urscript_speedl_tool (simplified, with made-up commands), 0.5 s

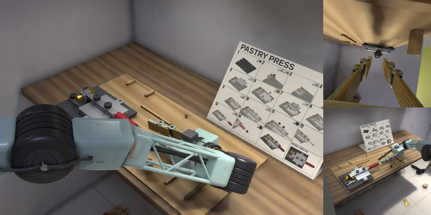R -40 748 880, -68 19 71, -72 1 -69, 40. Base. Camera 844, 0 60 80, 100 0 0

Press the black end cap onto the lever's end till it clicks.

speedl(in_tool([-0.118, -0.001, -0.091, 0.00, 0.00, 0.00]), a=5)
rq_move(198)
set_base([0.000, 0.000, 0.000])
